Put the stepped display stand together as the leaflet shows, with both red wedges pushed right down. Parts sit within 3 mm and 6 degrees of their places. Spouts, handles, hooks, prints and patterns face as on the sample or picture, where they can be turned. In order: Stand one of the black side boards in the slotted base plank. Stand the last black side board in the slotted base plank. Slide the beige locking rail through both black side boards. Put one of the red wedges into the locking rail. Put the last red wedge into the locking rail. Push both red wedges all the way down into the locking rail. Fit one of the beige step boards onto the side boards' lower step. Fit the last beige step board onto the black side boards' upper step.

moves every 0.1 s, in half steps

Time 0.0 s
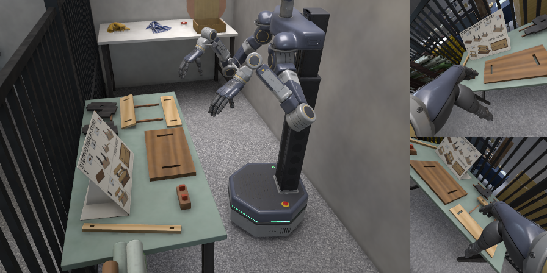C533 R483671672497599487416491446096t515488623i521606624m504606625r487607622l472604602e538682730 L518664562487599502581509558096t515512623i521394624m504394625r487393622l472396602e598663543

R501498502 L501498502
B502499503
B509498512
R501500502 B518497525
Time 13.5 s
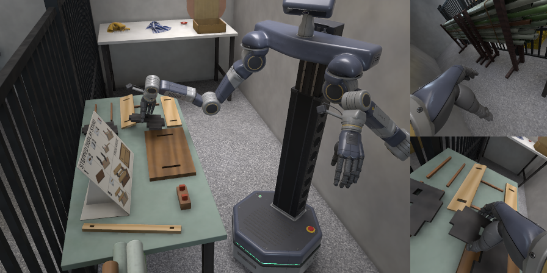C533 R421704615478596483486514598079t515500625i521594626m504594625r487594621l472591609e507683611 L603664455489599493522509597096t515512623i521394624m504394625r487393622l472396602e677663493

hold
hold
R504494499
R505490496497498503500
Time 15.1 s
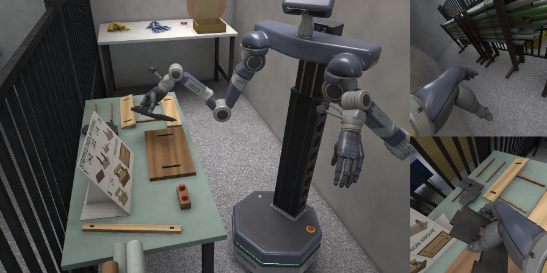C533 R430685593467567434438537569079t514500625i521594626m504594625r488594622l472591609e521693611 L604664455489599493522509597096t515512623i521394624m504394625r487393622l472396602e677663493

R523502448476478518500t502540496r501493500
R523502448478478517500
R522502449478478517500
R521502448478476517500
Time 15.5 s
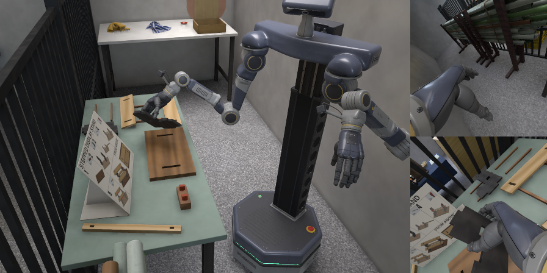C533 R435685580472550418422538550079t514500625i521593626m504594625r488594622l472591609e532697610 L604664455489599493522509597096t515512623i521394624m504394625r487393622l472396602e677663493

R522502446476476518500
R522504446476478518500
R522504446478478517500
R521502448479478518500t503539496i499480500m500487499r501492501
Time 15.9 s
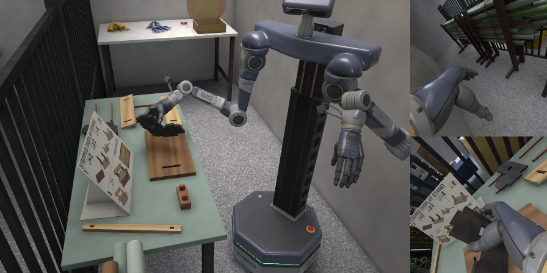C533 R440685567481532407410533529079t514500625i521593626m504594625r488594622l472591609e541699610 L604664455489599493522509597096t515512623i521394624m504394625r487393622l472396602e677663493

R521502448479478518500
R522504446478478517500
R521502445476478518500t503539497r500493500
R521502445476478518500t502537497i499481500r500494500
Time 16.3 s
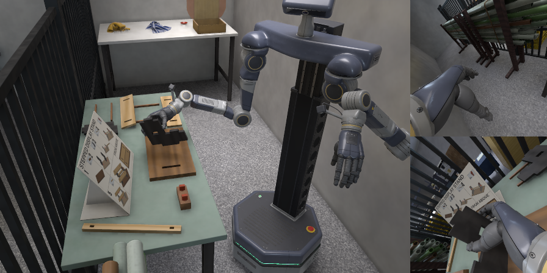C533 R444685556492516402404524511079t515500625i520594626m504594625r488594622l472591609e546700610 L604664455489599493522509597096t515512623i521394624m504394625r487393622l472396602e677663493

R521502445478476517500
R521502445478476517500t502535498i500482501m501488500
R519502446478478517500
R519504449478480517500t501534498
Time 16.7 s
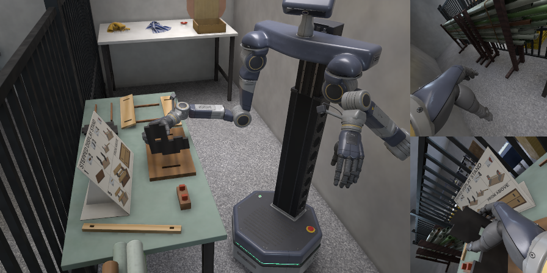C533 R449686542511498401401510489079t516500625i521594626m504594626r487594622l472591609e546700610 L604664455489599493522509597096t515512623i521394624m504394625r487393622l472396602e677663493

R517508453479482516500
R514516464485486513500t501536498i499481500r501493500
R509522476489490509500
R506522489
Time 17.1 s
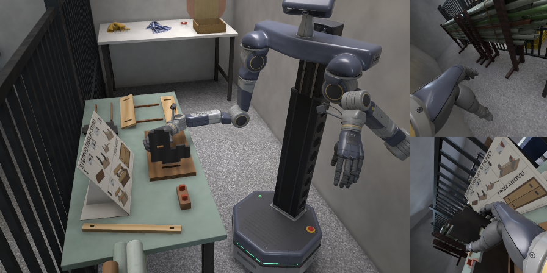C533 R452690535521489403402500479079t515499625i520593626m504593626r487593622l472591609e543700608 L604664455489599493522509597096t515512623i521394624m504394625r487393622l472396602e677663493

R503516497498498501500
R501508502
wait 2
Rt501538497
hold
R501500504
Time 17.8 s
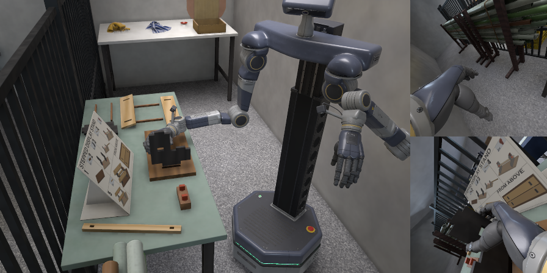C533 R452691535521489403402499479079t515499625i520593626m504593626r487593622l472591609e542699608 L604664455489599493522509597096t515512623i521394624m504394625r487393622l472396602e677663493

hold
Rt501536498i500483500
R500498503
hold
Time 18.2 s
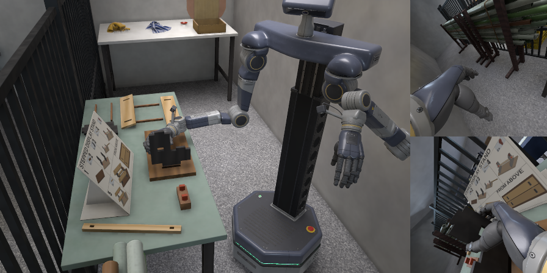C533 R452692535521489403402499479079t515499625i521593626m504593626r487593622l472591609e542699608 L604664455489599493522509597096t515512623i521394624m504394625r487393622l472396602e677663493

Rt500535498m500489499
R501500502
R498502501499500498500t500534498i500484500
R498506501i500484501
R498508501497502500500t501533499
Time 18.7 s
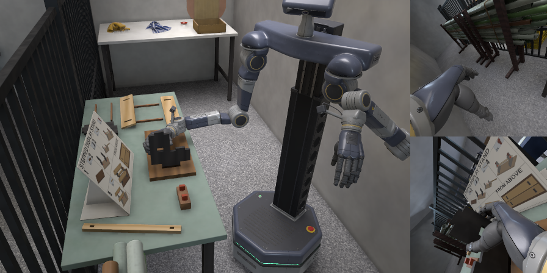C533 R451692535521488403402500479079t515499625i521593625m504593625r487593622l472591609e542699608 L604664455489599493522509597096t515512623i521394624m504394625r487393622l472396602e677663493

R498512501t501532499i499485501m501490499
R501512502
R501512502t501534498i500484500m501489499
R501514502
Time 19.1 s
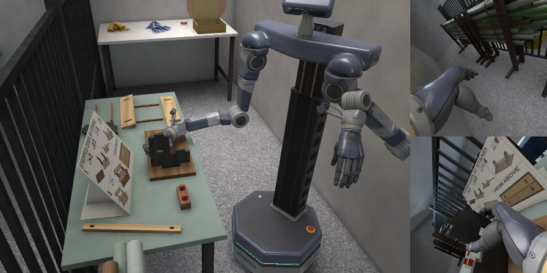C533 R451695535520488403402499480079t515499625i521593626m504593625r487593622l472591609e542699608 L604664455489599493522509597096t515512623i521394624m504394625r487393622l472396602e677663493

R501514502
R501512502
R501510502t500533499m500490500
R501506502
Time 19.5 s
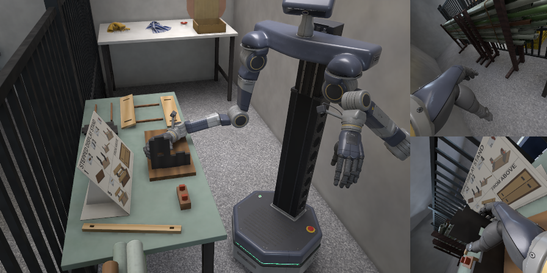C533 R451698535520488403402500480079t515499625i521593625m504593625r488593621l472591609e542699608 L604664455489599493522509597096t515512623i521394624m504394625r487393622l472396602e677663493

Rt500531499i499485501
hold
R500500503
Rt500533499
Rt500525500i500488501m500492500r500495501
Rt500508501i500496501m500497500r500498500
R501498502t500499500i500501500m500501500r500501500l500501500
Rt500498500i500502500m500502500r500502500l500502499
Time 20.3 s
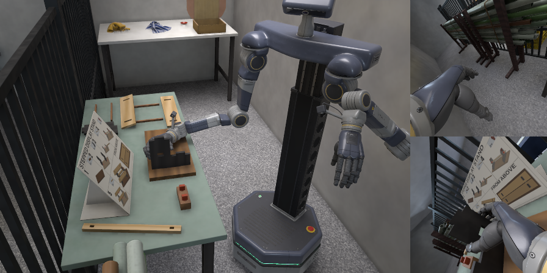C533 R451699535520488403402499480083t515497625i521595626m504595625r487594622l472591609e542699607 L604664455489599493522509597096t515512623i521394624m504394625r487393622l472396602e677663493

R500498503t500497500i500503500m500504500r500504500l500503499
R499498511t500497500i500504500m500504500r500504500l500505498
R499496520t500492499i500507499m500510500r500508500l500510496
R496496532502500499500i500508499r500508500l500508496
